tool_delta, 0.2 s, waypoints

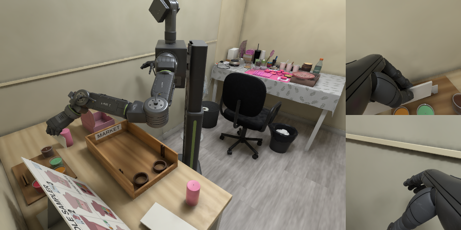R -226 478 1557, -56 76 -33, -75 -30 58, 81, tips 13 -10 103, 18 89 104, 3 90 105, -10 90 102, -24 88 86. L -490 461 636, -48 86 19, 56 13 82, 0, tips 13 -29 104, 19 -40 105, 6 -42 105, -8 -35 50, -18 -34 45. Base. Camera 682, 1 51 86, 100 -1 0

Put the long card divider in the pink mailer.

R500500500t500500500i500500500m500500500r500500500l500500500 L500500501500500500501t501494498i500500500m500503498r500500500l500501501 B499500510
